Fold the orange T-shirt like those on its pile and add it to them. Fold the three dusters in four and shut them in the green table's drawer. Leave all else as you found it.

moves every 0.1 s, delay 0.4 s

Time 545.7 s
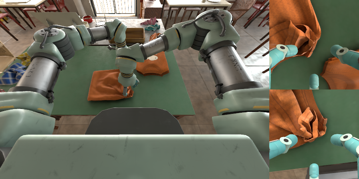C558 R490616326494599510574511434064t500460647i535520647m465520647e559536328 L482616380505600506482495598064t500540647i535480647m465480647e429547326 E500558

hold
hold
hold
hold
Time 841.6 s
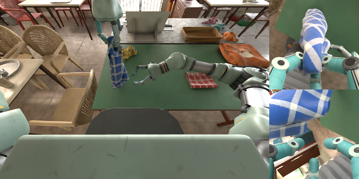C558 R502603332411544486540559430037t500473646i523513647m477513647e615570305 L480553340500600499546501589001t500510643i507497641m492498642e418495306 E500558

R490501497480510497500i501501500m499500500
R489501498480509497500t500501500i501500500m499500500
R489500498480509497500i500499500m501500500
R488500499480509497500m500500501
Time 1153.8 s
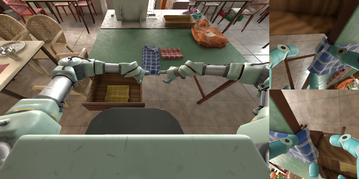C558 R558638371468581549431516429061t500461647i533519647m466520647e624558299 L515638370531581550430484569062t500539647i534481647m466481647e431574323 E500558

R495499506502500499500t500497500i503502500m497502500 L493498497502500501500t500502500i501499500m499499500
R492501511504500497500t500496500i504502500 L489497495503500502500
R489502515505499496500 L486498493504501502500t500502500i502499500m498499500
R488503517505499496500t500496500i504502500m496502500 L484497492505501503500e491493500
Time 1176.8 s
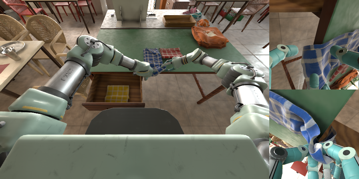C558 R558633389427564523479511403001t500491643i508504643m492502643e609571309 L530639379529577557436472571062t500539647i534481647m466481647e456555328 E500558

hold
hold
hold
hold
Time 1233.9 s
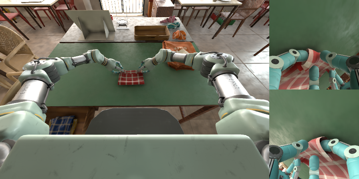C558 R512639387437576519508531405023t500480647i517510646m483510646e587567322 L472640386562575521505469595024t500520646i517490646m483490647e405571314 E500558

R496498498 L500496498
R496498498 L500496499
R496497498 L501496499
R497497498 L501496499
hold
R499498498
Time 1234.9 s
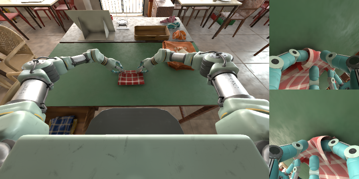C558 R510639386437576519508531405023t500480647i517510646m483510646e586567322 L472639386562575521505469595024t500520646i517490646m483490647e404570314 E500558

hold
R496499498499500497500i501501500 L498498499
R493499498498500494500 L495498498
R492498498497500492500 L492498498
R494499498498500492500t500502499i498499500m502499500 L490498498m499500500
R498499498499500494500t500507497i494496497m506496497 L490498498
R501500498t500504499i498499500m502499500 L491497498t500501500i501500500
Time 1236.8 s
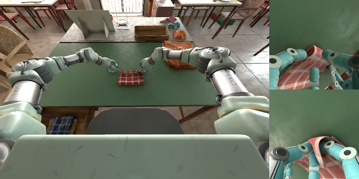C558 R509640386445582517511527404006t500489647i511506646m490506647e582563325 L464636384562575521505469595031t500524647i521488647m480488647e399569311 E500558

Rt500504499i498498499m508497499 L500498498
Rt500513493i484490490m515492490
Rt500525484i469481476m529484476
Rt500534474i459475460m538479459
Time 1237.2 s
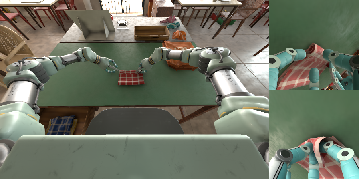C558 R510640386445582517511527404003t500492648i510507648m493503648e582563325 L462634384562575521505469595034t500525647i522488647m478488647e397567310 E500558

hold
Rm538479460
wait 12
R501498498
R501497498
R501496498
R502495498
R502494498
R502494498
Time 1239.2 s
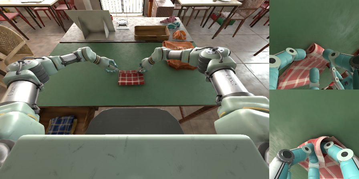C558 R510640386445582517511527404000t500494648i509508648m495502648e582562325 L462634384562575521505469595034t500525647i522488647m478488647e396567310 E500558

R502494498
R502494498
R502494499
hold
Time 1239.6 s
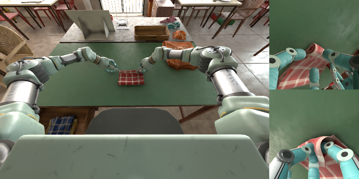C558 R510639386445582517511527404000t500494648i509508648m495502648e583562325 L462634384562575521505469595034t500525647i522488647m478488647e396567310 E500558

R501496499
hold
hold
hold
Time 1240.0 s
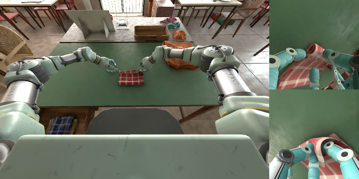C558 R510638386445582517511527404000t500494648i509508648m495502648e583561325 L462634384562575521505469595034t500525647i522488647m478488647e396567310 E500558

R500499497t500533475i460475461m537479461
R499500497t500526482i467479472m530483472
R498500497t500508493i485489489m511494490
R498501497t500499498i496495497m499501498
R497501497t500491499i503500498m492506499
Rt500491499i504500498m492507499
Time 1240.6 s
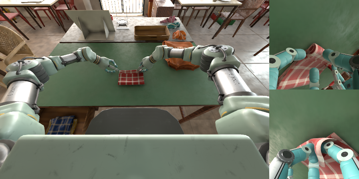C558 R510637386445582517511527404000t500494648i509508648m495502648e583560325 L462634384562575521505469595034t500525647i522488647m478488647e396567310 E500558

Rt500492500i505500499m492507500
Rt500498500i503501500m497503500
R500499498i501501501m500500501
Rt500502500i499500500
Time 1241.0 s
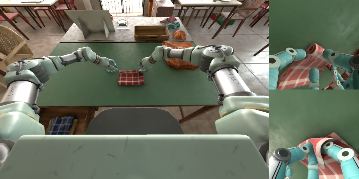C558 R510638385445582517511527404004t500490647i510507647m492503646e583561325 L462634384562575521505469595034t500525647i522488647m478488647e396567310 E500558

Ri499500500
Rm501499500
hold
Rt500502499i497498498m503498498
Rt500510495i487492492m513492492
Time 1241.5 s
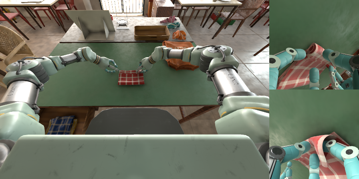C558 R509638385445582517511527404014t500485646i513507646m487508647e583561325 L462634384562575521505469595034t500525647i522488647m478488647e396567310 E500558

R501499498t500503499i496498498m505497498
Rt500510495i487493492m513492492
Rt500518489i477487483m522488483
Rt500521486i474485479m525487479
Rt500523484i471482474m527488476
Rt500523484i470481473m528489476
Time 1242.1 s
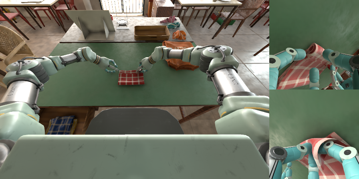C558 R509638385445582517511527404004t500489645i509505644m492504644e583561325 L462634384562575521505469595034t500525647i522488647m478488647e396567310 E500558

R501499498
hold
R501500497
hold
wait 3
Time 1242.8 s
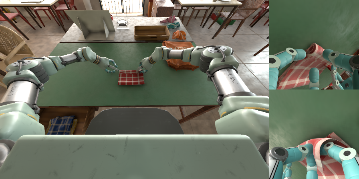C558 R509639385445582517511527404000t500491644i507506643m494499642e583561325 L462634384562575521505469595034t500525647i522488647m478488647e396567310 E500558

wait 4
R501495498
R502493498
R504489497
R504486495
R504484494499501501500
R504483493498501502500
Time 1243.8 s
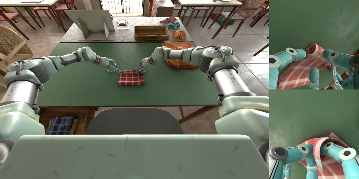C558 R510639385445582517511527404000t500491644i507506643m494499642e583561325 L462634384562575521505469595034t500525647i522488647m478488647e396567310 E500558

R503484492497502503500
R503484492497503504500
R502484491497503504500
R502485490497503504500
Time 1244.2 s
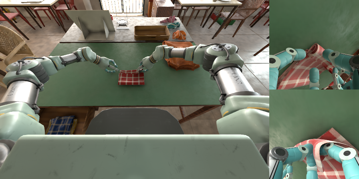C558 R511635384445582517511527404000t500491644i507506643m494499642e585558324 L462634384562575521505469595034t500525647i522488647m478488647e396567310 E500558

R501487490498503503500
R501489492
R501493494499501501500
hold
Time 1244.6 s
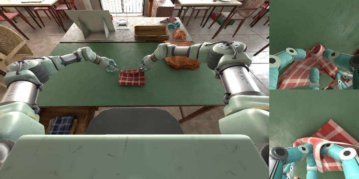C558 R511630381442580515507524403000t500491644i507506643m494499642e590555323 L461634384562575521505469595034t500525647i522488647m478488647e396567310 E500558

hold
hold
hold
R500495496 L498496495500497501500t500501500m499499500
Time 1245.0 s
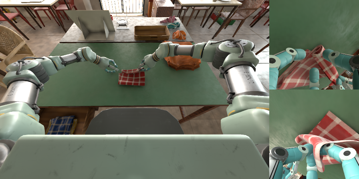C558 R511627379441579516504522403000t500491644i507506643m494499642e592554322 L461634384562575521505469595034t500525647i522488647m478488647e396567310 E500558

R500491494 L497493490500494502500t500503500i502499500m498499500
R500485490 L495488483500490504500
R500481488 L495484477499487505500t500503500i503498500m497498500
R500479486 L495483474499485505500
R500479486 L497484472499484505500t500503500i503498500m497498500e484468491
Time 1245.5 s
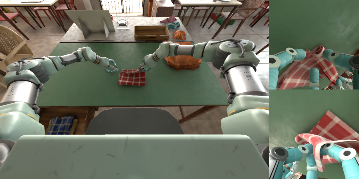C558 R512627379441579515504521402000t500491644i507506643m494499642e592554322 L461634383562576522504469595034t500525647i522488647m478488647e396567309 E500558

R501480487 L499487472499484505500e489469494
R501481488500501501500 L501489472499484505500t500503500i503498500m497499500
R501483488499502502500e505487497 L502492472499485505500i502499500m498499500
R501484488499503503500e505488497 L503494472499486505500t500502500i502499500m498499500
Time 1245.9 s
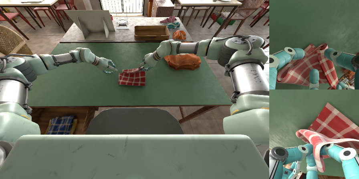C558 R512622376441579515504522402000t500491644i507506643m494499642e594549321 L459631378555579529493470595041t500529647i524486647m476486647e389560306 E500558

R500484489499504503500e507491496 L504495472499487505500
R500485489498505503500e508493495 L506496473499488504500t500502500i502499500m498499500
R500485490498505504500e508494495 L508496473499488504500
R500486489498505504500 L510497473499489504500t500502500i502499500m498499500
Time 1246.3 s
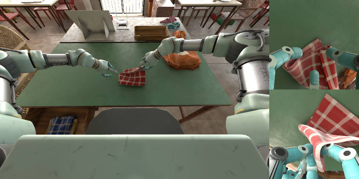C558 R512616372440579516503522402000t500491644i507506643m494499642e597544320 L459628369544582537479470593047t500532647i527484647m473485647e385551303 E500558

R500486490498505504500 L512497473499489505500
R499486490499505504500 L513496473499489505500t500502500i502499500m498499500
R499488491499505504500 L515497473499488505500
R499489491499505504500 L517497473499488504500t500502500i502499500m498498500e522498518
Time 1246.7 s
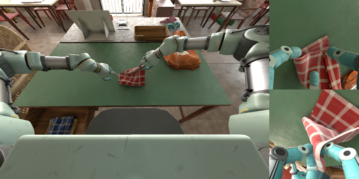C558 R512612370438577517497520402000t500491644i507506643m494499642e600540318 L460627361534584541467470590051t500534647i529483647m471484647e384550302 E500558

R499489492498505504500 L519498473499488504500
R498490492498505504500 L519498473499489504500t500502500i502499500m498499500
R498492493498504504500 L518498476499491504500
R499494494499503503500 L514498481499493503500
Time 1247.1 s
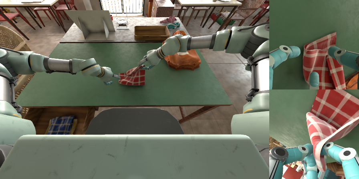C558 R511608367436574519491518402000t500491644i507506643m494499642e602537317 L464626352524587544458469585055t500536647i531482647m469482647e387550305 E500558

L509498488500495502500
R499498497500501501500
R499498498
hold
